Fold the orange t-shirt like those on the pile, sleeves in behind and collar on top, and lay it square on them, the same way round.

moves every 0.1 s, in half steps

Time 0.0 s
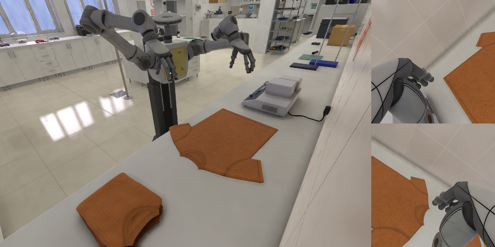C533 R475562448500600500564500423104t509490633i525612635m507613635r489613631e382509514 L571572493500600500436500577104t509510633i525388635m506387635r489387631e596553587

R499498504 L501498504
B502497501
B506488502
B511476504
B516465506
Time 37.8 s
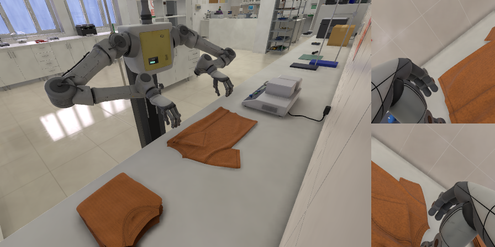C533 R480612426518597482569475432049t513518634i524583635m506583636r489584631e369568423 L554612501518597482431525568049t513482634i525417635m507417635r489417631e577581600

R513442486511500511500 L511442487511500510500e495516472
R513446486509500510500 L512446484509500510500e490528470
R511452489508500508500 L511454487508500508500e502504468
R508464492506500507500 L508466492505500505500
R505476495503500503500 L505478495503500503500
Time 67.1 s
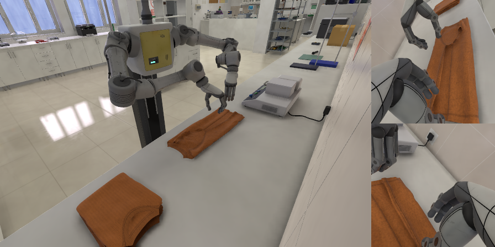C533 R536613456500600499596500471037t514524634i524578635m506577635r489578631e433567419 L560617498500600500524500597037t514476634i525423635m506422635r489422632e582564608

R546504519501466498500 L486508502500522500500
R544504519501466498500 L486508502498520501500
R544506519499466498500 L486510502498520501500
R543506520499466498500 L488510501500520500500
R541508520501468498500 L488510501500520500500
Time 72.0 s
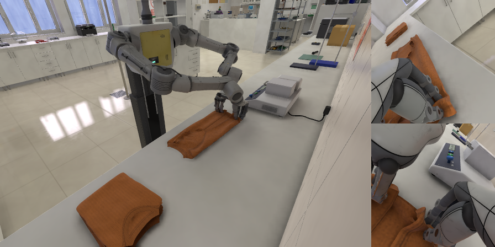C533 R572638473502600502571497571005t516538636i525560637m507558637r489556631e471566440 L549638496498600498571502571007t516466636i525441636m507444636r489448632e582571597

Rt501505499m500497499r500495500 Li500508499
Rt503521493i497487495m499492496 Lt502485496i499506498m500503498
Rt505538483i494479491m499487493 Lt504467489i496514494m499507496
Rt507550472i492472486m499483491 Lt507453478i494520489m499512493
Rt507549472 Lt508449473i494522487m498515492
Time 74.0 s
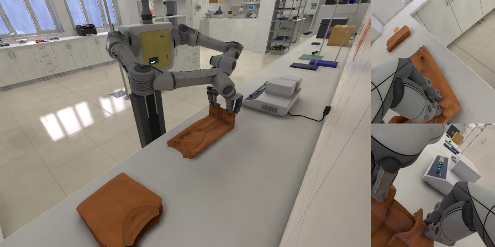C533 R558619459508599507570489570000t517542635i526555636m507555636r489551631e454558424 L535619483503600503571496571000t517461635i525446636m506445637r489449632e584566580

R475476478502500499500t507547473 L476478480502500499500t507452473
R482486486502500499500t507547472 L482486486t507452473
R490492492t507547472 L490492492t507452473
Rt507547472 Lt507452473
Rt507547472 Lt507452473
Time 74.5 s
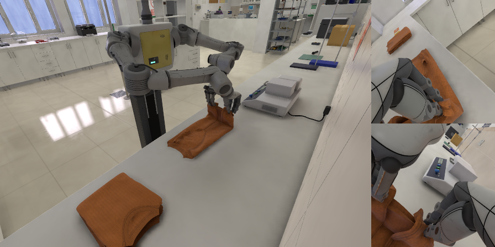C533 R555617456508599508570488570000t517542635i526555636m507555636r489551631e449556422 L533617480503600504571495571000t517461635i525446636m506445637r489449632e583565575

Rt507547472 Lt507452473
Rt507547472 Lt507452473
R496496501t507547472 L496496499t507452473
R493492498t507547472 L493492498499500498500t507452473
R490484494502500499500t507547472 L490484494t507452473
R487474491501500498500t507547472 L487474491t507452473
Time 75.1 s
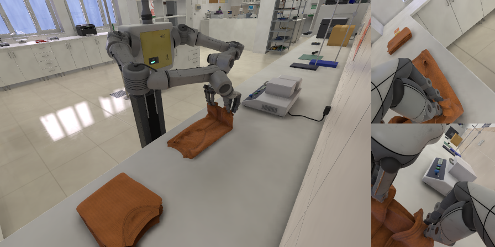C533 R555615456509599509570488570000t517542635i526555636m507555636r489551631e448556421 L532615479504600504571495571000t517460635i525446636m506445637r489449632e583565574

R481466484501500498500t507547472 L482464486502500499500t507452473
R475458478503500497500t507547472 L476458480t507452473
R472452472503500497500t507547472 L470452473501500498500t507452473
R466450468503500497500t507547472 L463450471503500497500t507452473
R462450465505500497500t507547472e462482483 L460450467503500497500t507452473
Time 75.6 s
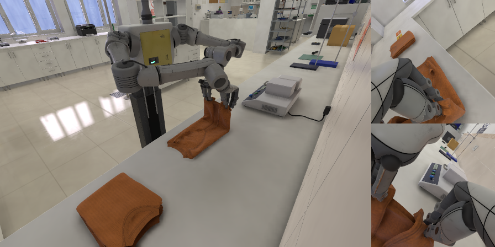C533 R549604449511599511570484570000t517542635i526555636m507555636r489551631e440552417 L526604473505600506571492570000t517460635i525446636m506445637r489449632e583559564

R459458461505500495500t507547472e460486484 L457458464503500495500t507452473
R458468459505500495500t507547472e459494486 L457468462503500495500t507452473
R458480459507500496500t507547472e460504490 L456480460503500497500t507452473
R458492458507500496500t507547472e459510492 L456492460503500497500t507452473
R456506458507500494500t507547472 L454504459503500495500t507452473
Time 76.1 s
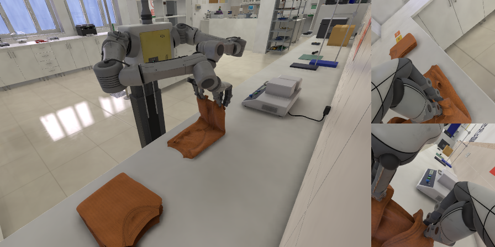C533 R538597438516597516569477569000t517542635i526555636m507555636r489551631e427550413 L515597462508599509570487570000t517460635i525446636m506445637r489449632e577555546

R453518457507500494500t507547472 L452516459503500495500t507452473
R453528455507500494500t507547472 L451526457505500495500t507452473
R453536457507500494500t507547472 L451536457505500495500t507452473
R453542455507500494500t507547472 L451542457503500495500t507452473
R455542456507500494500t507547472e468528504 L454542459503500495500t507452473
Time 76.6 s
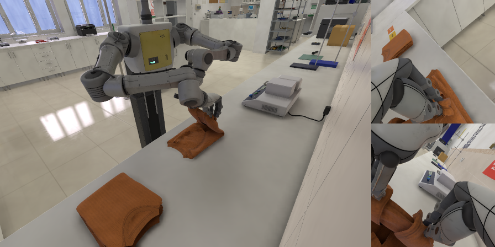C533 R525606426522595523567468567000t517542635i526555636m507555636r489551631e414558413 L502605450513598514569481569000t517460635i525446636m506445637r489449632e566557529

R456542458505500495500t507547472 L454542460503500495500t507452473
R458542459505500495500t507547472 L457544462503500495500t507452473
R459544463507500494500t507547472 L459544463503500495500t507452473
R462544465507500494500t507547472 L462544465503500495500t507452473
R465544468505500495500t507547472 L463544469503500495500t507452473
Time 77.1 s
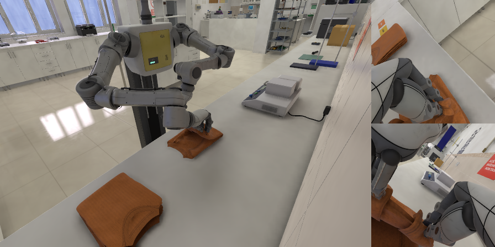C533 R514617415528592528565460565000t517542635i526555636m507555636r489551631e407567414 L491617439518597519568474568000t517460635i525446636m506445637r489449632e552562516

R468544471503500495500t507547472 L466542472503500495500t507452473
R470538475503500497500t507547473 L473538476t507452473
R476532480503500497500t507547473 L478534481501502498500t507452473
R484526486503500497500t507547473 L484528486501502498500t507452473
R490518492t507547473e513508503 L487518489t507452473
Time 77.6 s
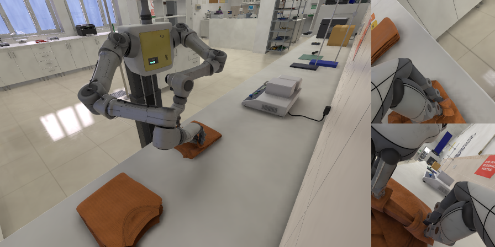C533 R507628408532589532563455563000t517542635i526555636m507555636r489551631e406573417 L483628432521595522568469567000t517460635i525446636m506445637r489449632e541565509

R493510496t507547473e511502501 L492510494499500498500t507452473
R495504497t507547473e511502501 L496506499t507452473
R496502501500500500500t507547473e509502502 Lt507452473
Rt507547473 L499498504t507452473
Rt507547473 Lt507452473
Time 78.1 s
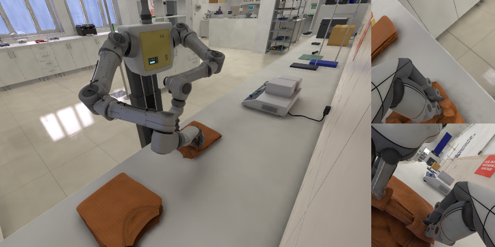C533 R506630407532589532563455563000t517542635i526555636m507555636r489551631e406573417 L482629431522595522568469567000t517460635i525446636m506445637r489449632e539566508

R501496504t507547473 Lt507452473
Rt507547473 Lt507452473
Rt507547473 Lt507452473
R501496504t507547473 L502498506t507452473
Rt507547472 Lt507452473
R501496504t507547472 Lt507452473
Rt507547473 Lt507452473
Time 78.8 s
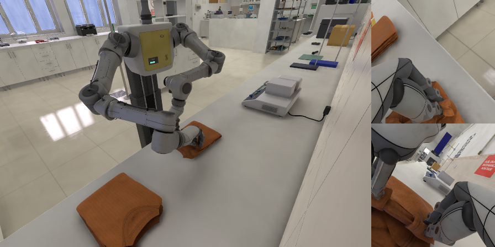C533 R506629407532589532563455563000t517542635i526555636m507555636r489551631e406573417 L483629431522595522568469567000t517460635i525446636m506445637r489449632e539566508

Rt507547473 Lt507452473
Rt507547473 Lt507452473
Rt507546473 Lt507453473
Rt504535482i495482491m499492494r500506501 Lt505464482i495517492m500509494r500494500
R501498504498500501500t500507495i498503499m500509499r500518501 L501496504499500502500t500491495i499493500m500492498r500480502
R501496504495500503500t497484499i500519499m500519499r500523501 L502496506497498503500t498513499i500480500m500475501r500478500
R502496506493500506500t496478500i501521499r500523500 L502496506495498505500t497519500i500477500m499481499r500477500
R500496506493500506500t496475500i500521498m500517499r500512499 L502494506493500506500t496523501i498479498m499483499r500488498
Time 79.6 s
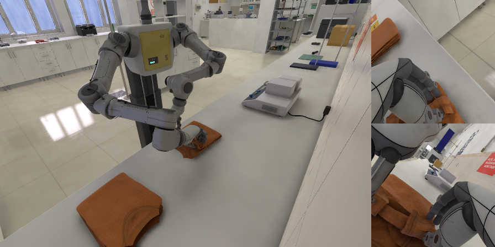C533 R507630407529591529564459564031t515528634i525575636m507573635r489577632e406572416 L483629431519596520568473568032t515472634i526425636m507424636r489423632e541567510

R502496506492500508500t498489500i500509499m500508500r500506499 L503494505493500506500t498510500i499491499m500495498
R501494504490500509500t500498500i500501500r500501499 L504494507492500508500t500502500i499499500
R502494506490500509500 L504496507492500508500m500501500e518506514
R500496508489500511500m500499500 L504496507492500508500
R502494508489500511500t500501500 L506494507492500508500t500499500
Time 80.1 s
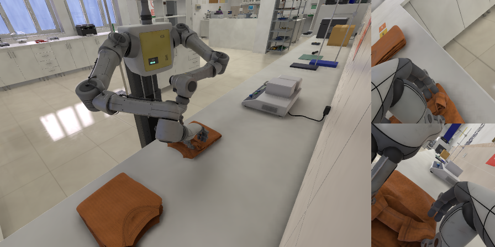C533 R507629407521596521568471568041t514522634i525579635m507579635r489579631e405568415 L483628432512599512570483570040t514478634i525421636m506421635r489420631e546569514

R502494506489500511500 L506494509492500508500
R502494508489500511500 L506496509490500509500
R503494512487500514500 L506496509490500511500
R502494514485500514500e514472492 L510496508489500511500
R505492517483500515500 L513496509489500511500
